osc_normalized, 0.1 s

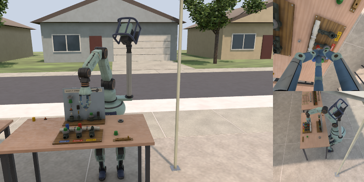R 490 -148 215, 6 0 -100, 98 -20 6, 1, tips 0 -8 147, 7 4 147, -8 5 146. Base. Camera 2027 84 685, -97 9 -23, 10 100 -1

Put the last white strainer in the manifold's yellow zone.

[0.104, 0.048, -0.119, 0.000, 0.000, 0.000, 1.00, 0.000, 0.000, 0.000, 0.000, 0.000, 0.000, 0.000, 0.000, 0.000, 0.000, 0.000, 0.000]
